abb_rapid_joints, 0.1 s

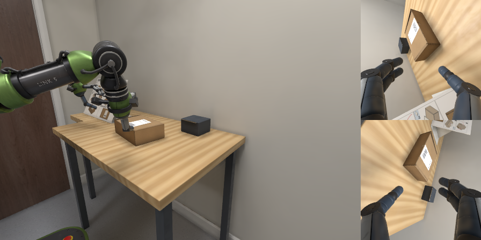R joints 18 -17 126 17 -102 -67, 419 -181 173, 51 68 -53, 32 42 85, 73, tips 0 -46 146, 12 44 147, -12 44 147. L joints 35 -16 124 18 -105 -77, 406 264 171, 58 -62 -53, -36 39 -85, 72, tips 0 45 146, 12 -44 147, -12 -44 147. Torso joints 668. Base. Camera 197 -758 325, 58 77 -28, 80 -60 0
T_ROB_R: MoveAbsJ [18.4,-17.3,125.6,17.4,-102.0,-67.0], vmax, fine, tool0;
T_ROB_R: g_MoveTo 72.5;
T_ROB_R: Set_thumb [0.0,-45.5,145.7];
T_ROB_R: Set_index [11.5,44.2,146.8];
T_ROB_R: Set_middle [-11.5,43.9,146.9];
T_ROB_L: MoveAbsJ [34.8,-16.0,124.1,18.4,-104.7,-76.5], vmax, fine, tool0;
T_ROB_L: g_MoveTo 72.5;
T_ROB_L: Set_thumb [0.0,45.4,145.5];
T_ROB_L: Set_index [11.5,-44.3,147.0];
T_ROB_L: Set_middle [-11.5,-44.1,146.5];
Set_torso [668.2];
Set_base [0.0,0.0,0.0];

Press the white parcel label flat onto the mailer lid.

Stop;
